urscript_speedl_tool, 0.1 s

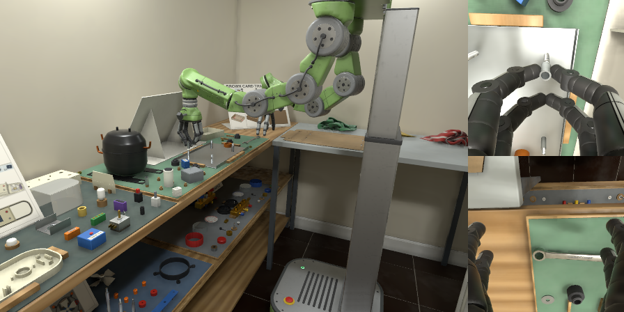R 179 367 1676, 0 100 0, -42 0 -91, 126, tips 18 -74 147, 18 74 147, -18 74 147, -18 -74 147. L -172 342 1296, 0 100 0, -91 0 41, 7, tips 18 11 147, 18 -13 147, -18 -6 146, -18 7 146. Base. Camera 1248, 1 29 96, 100 -2 0

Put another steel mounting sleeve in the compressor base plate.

speedl(in_tool([0.000, 0.000, 0.000, 0.00, 0.00, 0.00]), a=5) # right
rq_move(0) # right
set_thumb([0.000, 0.000, 0.000]) # right
set_index([0.000, 0.000, 0.000]) # right
set_middle([0.000, 0.000, 0.000]) # right
set_ring([0.000, 0.000, 0.000]) # right
speedl(in_tool([-0.001, 0.006, 0.033, -0.04, 0.09, 0.00]), a=5) # left
rq_move(255) # left
set_thumb([0.000, 0.000, 0.000]) # left
set_index([0.000, 0.000, 0.000]) # left
set_middle([0.000, 0.000, 0.000]) # left
set_ring([0.000, 0.000, 0.000]) # left
set_base([0.000, 0.000, 0.00])
